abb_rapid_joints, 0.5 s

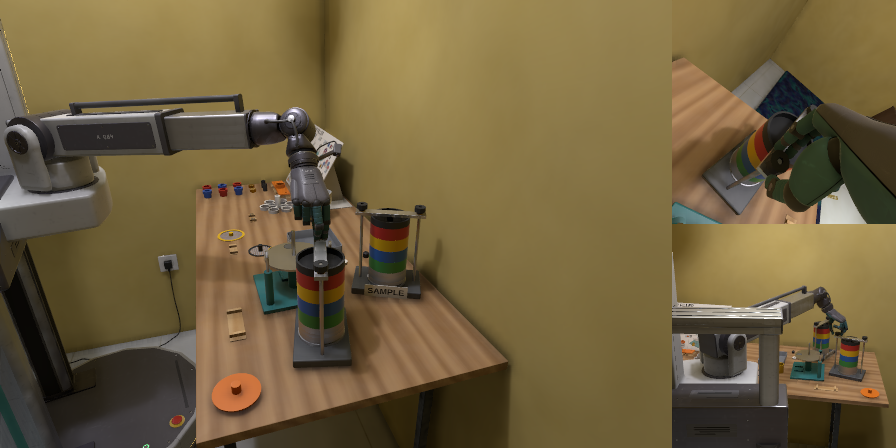R joints 40 94 177 -33 -77 65, 543 -532 1015, 1 1 -100, -22 -98 -1, 30, tips 15 25 122, 23 70 123, 6 70 123, -8 30 75, -18 31 67. Torso joints 672. Base. Camera 204 -1240 1376, 43 80 -40, 88 -47 0
MoveAbsJ [40.1,93.8,177.0,-32.6,-77.0,65.3], vmax, fine, tool0;
g_MoveTo 29.6;
Set_thumb [15.2,25.3,122.0];
Set_index [23.4,69.7,123.3];
Set_middle [6.3,70.1,122.5];
Set_ring [-8.4,30.3,75.3];
Set_little [-18.1,31.1,67.3];
Set_torso [671.8];
Set_base [0.0,0.0,0.0];

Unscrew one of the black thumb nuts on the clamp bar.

MoveAbsJ [38.2,93.5,232.8,-37.2,-95.3,90.9], vmax, fine, tool0;
g_MoveTo 7.1;
Set_thumb [15.6,35.7,119.7];
Set_index [23.0,59.2,121.9];
Set_middle [6.3,64.3,121.6];
Set_ring [-8.7,30.7,75.8];
Set_little [-17.8,32.2,69.3];
Set_base [0.0,0.1,0.0];
